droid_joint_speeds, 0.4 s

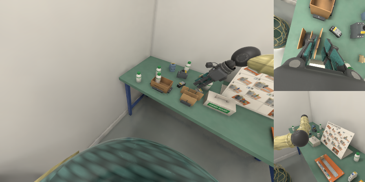R joints 117 61 69 115 112 65 -22, 688 -218 151, 13 38 -91, 95 -33 0, 26. Torso joints 469. Base. Camera 126 25 558, 65 22 -73, 33 -95 0

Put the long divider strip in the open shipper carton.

[-0.14, 0.01, -0.02, 0.02, -0.12, -0.11, -0.01, 0.77, -0.002, 0.000, 0.000, 0.000]
